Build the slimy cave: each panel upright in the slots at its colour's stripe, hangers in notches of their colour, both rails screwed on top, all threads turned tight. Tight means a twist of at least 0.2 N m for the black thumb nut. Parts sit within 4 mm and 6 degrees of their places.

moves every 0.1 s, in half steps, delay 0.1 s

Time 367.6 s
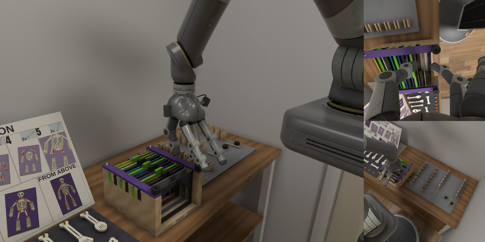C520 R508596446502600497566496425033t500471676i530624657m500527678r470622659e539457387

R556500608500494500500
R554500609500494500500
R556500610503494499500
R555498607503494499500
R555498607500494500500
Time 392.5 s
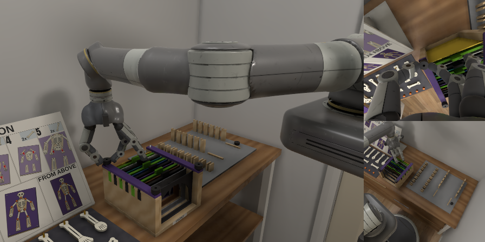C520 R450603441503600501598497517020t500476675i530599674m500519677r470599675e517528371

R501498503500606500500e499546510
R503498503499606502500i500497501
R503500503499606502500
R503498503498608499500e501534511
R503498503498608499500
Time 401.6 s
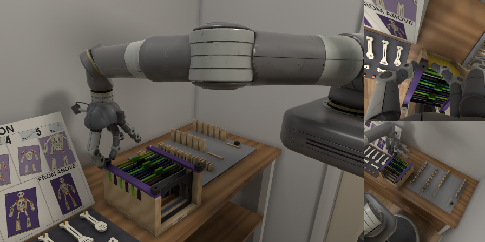C520 R449603442500600503510497599032t500472676i530620661m500526678r470624657e518515371

R502500501500398500500
R502500501502398501500
R500498500502410501500i500505496e503460509
R500498500500430500500
R500500500501456498500
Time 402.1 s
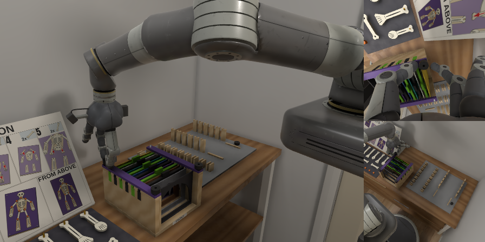C520 R449603442497600502438496579032t500472676i530623659m500526678r470624657e518504373

hold
R500498500500498500500
hold
hold
hold
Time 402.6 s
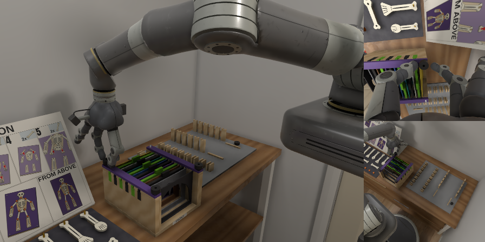C520 R449603442497600503432496574032t500472676i530625657m500526678r470624657e518503374

Rt500505500m500496500
R500500500500502500500
R500500500500504500500m500496500
R502500501500504500500t500505500m500496500
R502500501500506500500t500499500m500496500
R500500500500510500500t500499500m500496500
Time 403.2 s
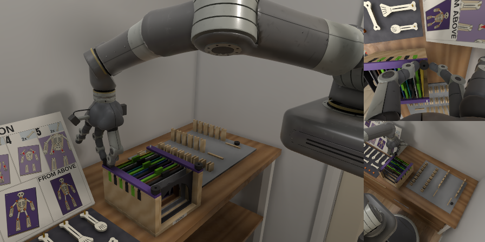C520 R450603442498600503435497576022t500476676i530625657m500521678r470624657e518504374

R500500500500514500500t500503499i500499501m500497499e500514494
R500500500500522500500t500508498i500496503m500491497r500496503
R500500500500540500500t500513496i500493506m500485494r500493506
R500500500500560500500i500493506m500484494r500493506
R500500500500580500500t500512496i500492506m500484494r500492506e501538485
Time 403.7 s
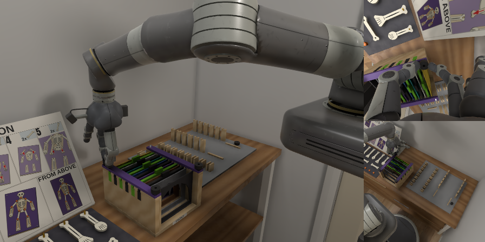C520 R450603442499600503463497593019t500477676i530619662m500519677r470619662e518508372

R500500500500596500500t500512496i500492506r500492506
R500500500500604500500i500492506r500492506e499548491
R501500503500606500500i500492505r500492505
R501500503500606500500i500492505r500492505
R501500503500606500500i500493504r500493504e497540503
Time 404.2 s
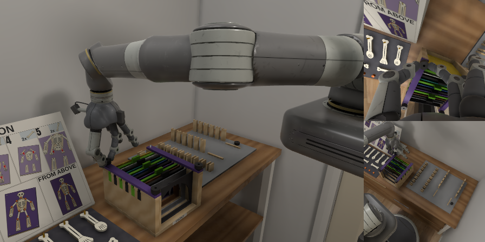C520 R450603442502600503556496583018t500478676i530607670m500519677r470607670e517520370

R501498503500606500500i500492504r500492504
R501500503500606500500e498542506
R501500503500606500500i500494503r500494503
R502500501500606500500i500494503r500494503e500540506
R504500501499606502500
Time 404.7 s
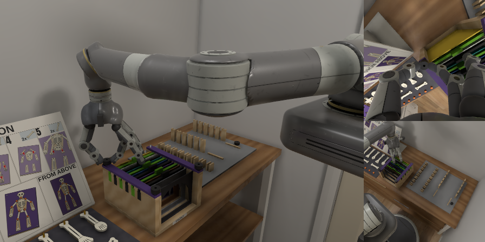C520 R449603441504600500599496487018t500478676i530597675m500519677r470597675e517531371

R504498501499606502500
R504498501498606499500e501538509
R501500503498606499500
R502500501500606500500
R504498501500602500500e504538508
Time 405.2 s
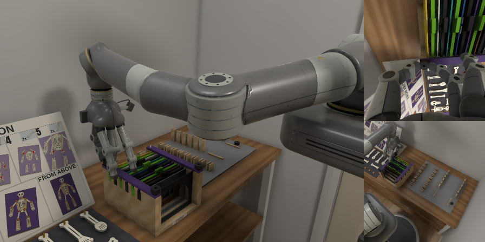C520 R449603441502600497550497414018t500477676i530595676m500519677r470595676e518542373

R502498501500584500500
R502500501500562500500
R502500501498532499500
R502498501498510499500
hold
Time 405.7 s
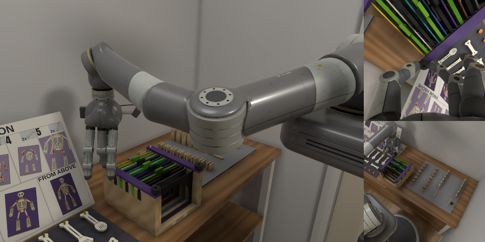C520 R449603442500600497504497400018t500477676i530595676m500519678r470595676e518547375

hold
R502498501500496500500t500506498m500492497
R502498501500494500500t500501500m500499500
R503498499499492502500t500498500m500501500
R503500499499484502500t500497500m500502500
R502500501500464500500t500496500m500504500
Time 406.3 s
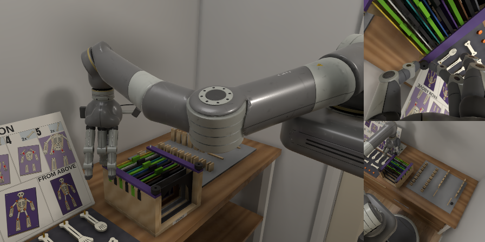C520 R449603441500600496509496400022t500476676i530595676m500520678r470595676e518546374

R502500501500442500500t500495500i500508496m500506500r500508496e496482499
R502500501500418500500i500517491r500517491
R500498500502400501500t500498500i500520488r500523486
R500498500502392501500i500519487r500519487e496462492
R500500500501392498500i500512491r500512491
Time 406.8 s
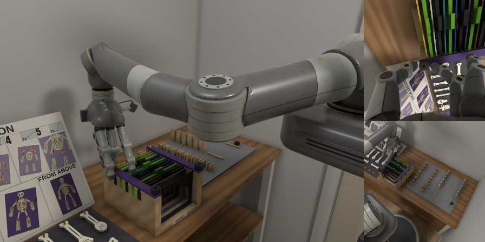C520 R450603442502600497572497431032t500471676i530612667m500526678r470613667e517537372

R500500500501392498500i500510492r500508493e497464495
R500498500500392500500
R502498501500392500500r500503497e504464489
R501498503502392501500
R501500503500392500500i500501499
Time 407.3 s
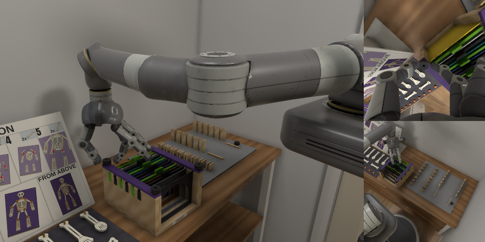C520 R450603442503600501596496527033t500471676i530624658m500526678r470623658e517527371

R500500500500394500500e501462496
R500498500500396500500
R500498500500396500500e503462499
R500498500500396500500
R502500501502398501500e501462503
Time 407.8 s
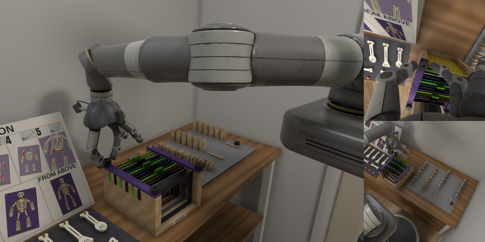C520 R450603442501600503527497596033t500471676i530625657m500526678r470624657e517515371

R500498500502398501500
R500498500500398500500e503456509
R500498500500412500500
R502500501500432500500
R501500498500460500500
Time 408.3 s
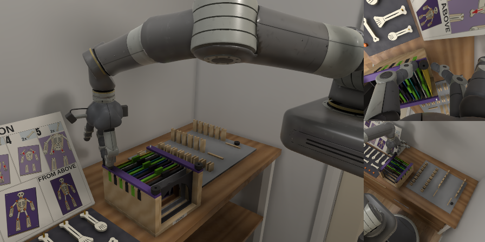C520 R450603442498600503437496578033t500471676i530625657m500526678r470624657e518504373

hold
hold
Rt500503499m500499500
R500498500500502500500t500506499m500495500
R500498500500504500500
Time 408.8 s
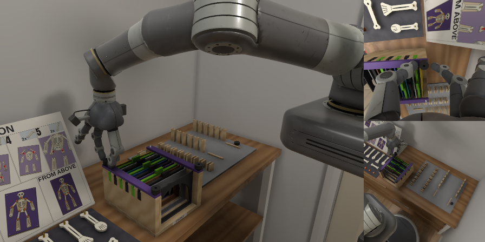C520 R449603442497600503433496574030t500473676i530625657m500525678r470624657e518503374

R500500500500506500500t500505500m500495500
R500500500500508500500t500505500m500495500e499512496
R500498500500510500500t500501500m500499500
R500500500500514500500t500504498i500497502m500493497r500498502
R500500500500522500500t500508497i500494505m500487495r500493506
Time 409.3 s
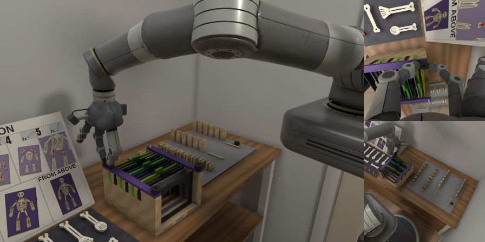C520 R449602442498600503439496579022t500476676i530624658m500521678r470624657e518505373

R500500500500540500500t500511496i500493506m500483494
R500500500500558500500i500492506m500485494r500492506
R500500500500580500500t500511496i500492506m500484494r500492506e497540491
R499500502500598500500t500511496i500492506r500492506
R500500500500604500500i500492505r500492505e499550491
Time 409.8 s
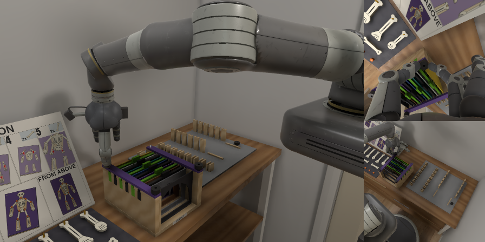C520 R449603442501600504508496600019t500477675i530612667m500519677r470612667e518513371

R502498501500606500500i500492505r500492505
R500500500500606500500i500492505r500492505
R500500500500606500500i500492505r500492505e497540503
R502498501500606500500i500492505r500492505
R502500501500606500500e498542506
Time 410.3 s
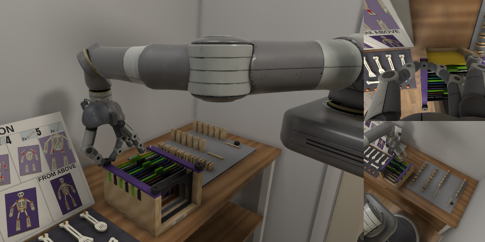C520 R450603442504600502589496546019t500477675i530600674m500519677r470600674e517525371

R502498501500606500500
R502498501500606500500i500499500r500499500
R502500501499606502500e500538506
R502500501500606500500
R500498500500606500500i500498500r500498500e501540509
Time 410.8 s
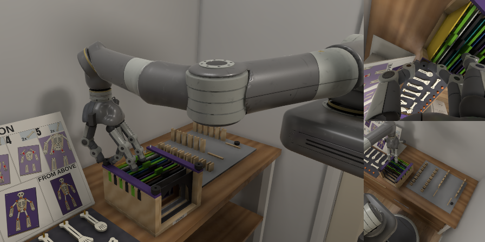C520 R449603442503600499590496457019t500477675i530598675m500519677r470598675e517535372

R500498500500606500500
R502500501500606500500i500497501r500497501
R500500500500602500500e506538506
R500498500500584500500
R501498498500560500500
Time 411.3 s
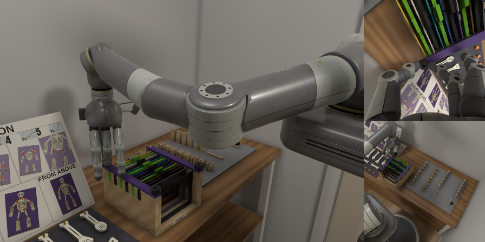C520 R449603442501600497518497402019t500477675i530595676m500519677r470595676e518546374

R501498498500532500500
hold
hold
R500500500499496502500t500509497m500488496
R500500500499494502500t500503499m500496499
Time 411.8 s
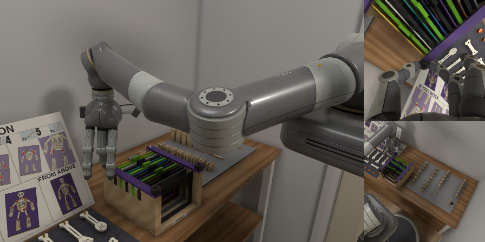C520 R449603442500600497505497400019t500477675i530595676m500519677r470594676e518547374

R503498499500490500500t500499500m500501500
R501498498500484500500t500498500m500502500
R500500500500466500500t500497500m500503500
R500500500500442500500t500496500m500504500e496484499
R502500501500418500500
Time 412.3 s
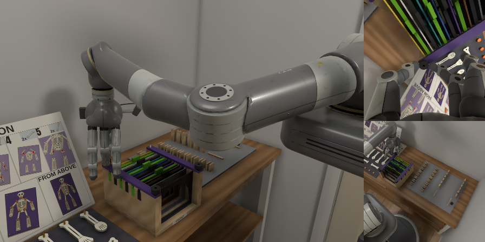C520 R449603441501600497532497405025t500474676i530595676m500522678r470594676e518544374

R502500501501400498500
R500498500500394500500i500513494m500502500r500513494e496460494
R500498500500392500500i500517491m500502500r500520489
R500498500500392500500i500517490r500523486e498464493
R500498500500392500500i500516489
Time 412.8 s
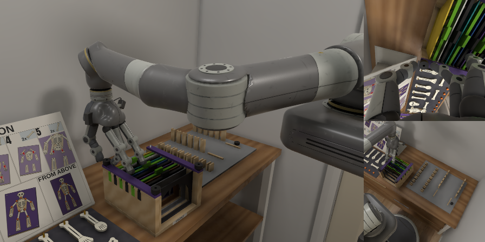C520 R449603441503600499597496475031t500472676i530609669m500526678r470612667e517533372

R501500503500392500500i500514489m500501500r500512491
R501498503500392500500i500511491r500507494e503466492
R502498501502392501500
R500500500502392501500
R500500500500394500500i500502499r500502499e504460495
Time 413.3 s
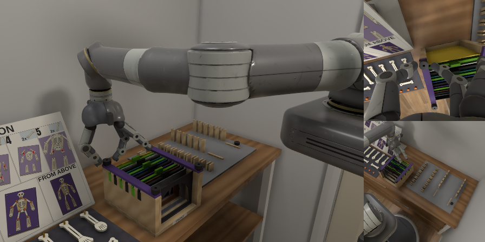C520 R450603442502600503570496571032t500472676i530624657m500526678r470624658e517522370

R500498500500396500500
R500500500500398500500e501460503
R500498500500398500500
R502500501500398500500e503462505
R500498500500398500500
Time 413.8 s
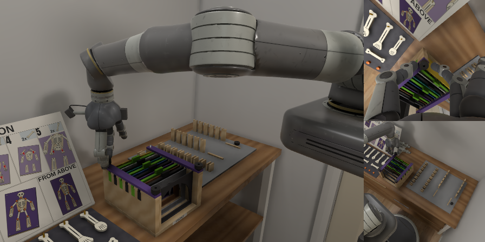C520 R449603442499600503470497595032t500472676i530625657m500526678r470624658e518511371

R500500500500412500500
R500498500500432500500
R502500501500460500500
R500500500500486500500
hold
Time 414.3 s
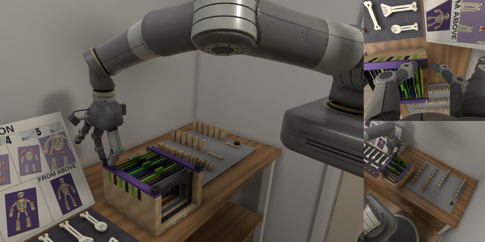C520 R449603442498600502432497574032t500472676i530625657m500526678r470624658e518503374

hold
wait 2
R502498501502500501500t500505500m500495500
hold
R501498498500502500500
R501500498500504500500t500505500m500495500e499508496
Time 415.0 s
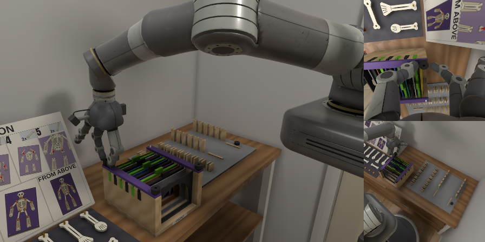C520 R449602442498600503433496574024t500475676i530625657m500522678r470624658e518503374

R500500500500508500500t500502500m500495500e499510496
R500500500500510500500t500504499i500499501m500494498r500500499e499510497
R500500500500514500500t500508497i500495504m500488495r500496503
R500500500500522500500t500511496i500492507m500484493r500492506
R500500500500540500500t500511496i500492506r500492506
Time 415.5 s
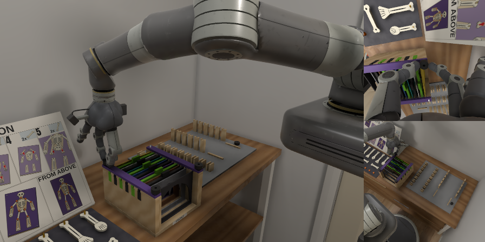C520 R449602442498600503441496580020t500477676i530622659m500520678r470618663e518506372

R500500500500560500500t500512496i500492506m500484494r500495504
R502500501500580500500i500492506r500498502e500538487
R502500501500596500500i500492505
R502500501500604500500i500492505r500499500e498546493
R502500501499606502500i500492505r500499501
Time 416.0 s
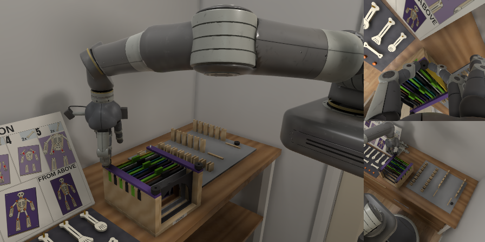C520 R449602442501600504508496600019t500478675i530610668m500519677r470609669e518516370

R502500501499606502500i500492505r500497502e499542497
R502500501500606500500i500492505r500495503
R502500501500606500500i500494503r500497501
R502500501500606500500e498546506
R502500501500606500500r500497501
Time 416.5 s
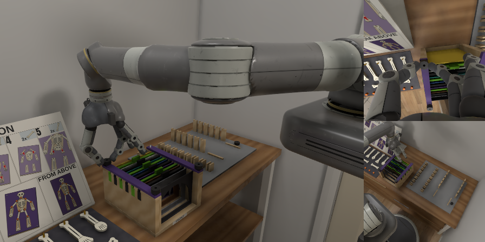C520 R450602442503600502589496546019t500478676i530599675m500519677r470604672e517527371

R502500501500606500500i500497501r500494503
R503500499499606502500r500493504e501536504
R503500499499606502500i500497501r500494503
R503500499500606500500e502538507
R502500501498606499500
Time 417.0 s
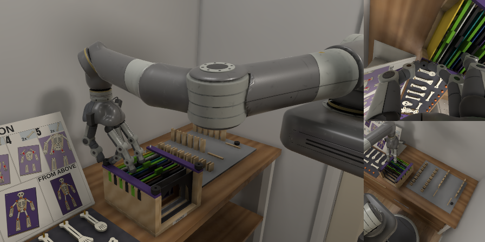C520 R450602441503600499586497449018t500477676i530595676m500519677r470597675e517538372

R500500500498606499500r500498501e502538511
R503500499500602500500
R501500498500584500500
R501500498499562502500
R503500499499534502500e504518501
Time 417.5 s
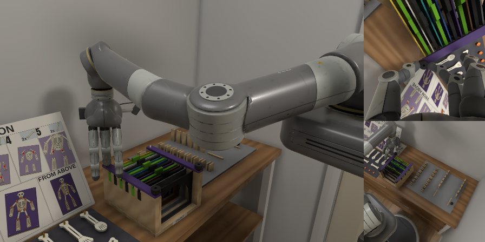C520 R449602441501600497514497401019t500477676i530595676m500519677r470595676e518546374

hold
hold
Rt500509497m500488496
Rt500503499m500496499
Rt500499500m500501500
Rt500498500m500502500
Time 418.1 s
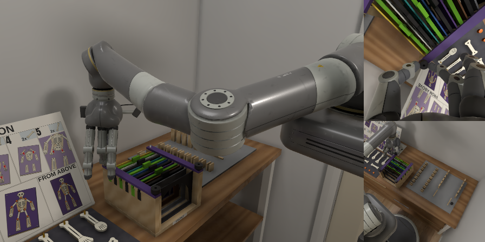C520 R449602441500600497505497400020t500476676i530595676m500520678r470595676e519547374

Rt500497500m500503500
R500500500t500496500m500504500
Rt500496500i500514492m500505500r500514492
Ri500517491r500522487
Ri500517490m500503500r500523486
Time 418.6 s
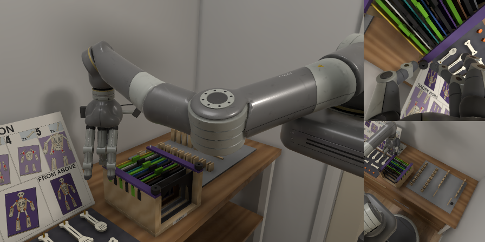C520 R449602441500600497505497400031t500471676i530605671m500525678r470606671e519547374

Ri500515490r500516489
Rt500500499i500513490r500510492
Ri500511492
Rt500501500r500504496
Ri500503497r500502498
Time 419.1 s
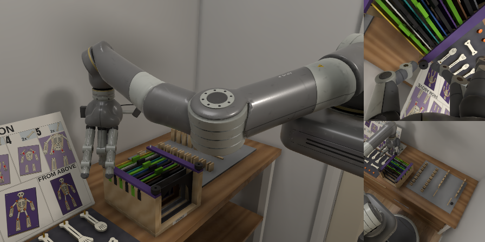C520 R449602441500600497505497400033t500471676i530624658m500527678r470623658e519547374

hold
hold
hold
R505480504
R514464513500498500500
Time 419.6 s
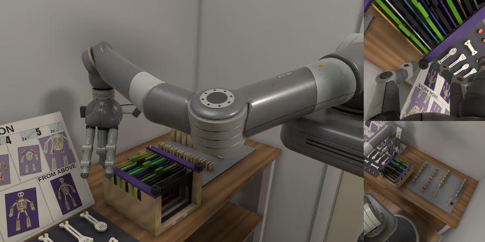C520 R450601442500600497505497400032t500471676i530624657m500527678r470624657e518546374

R539468534500494500500
R563484557500492500500
R579494571501492498500e493484508
R588500578499490497500e490486516
R591500581501490498500e489486521
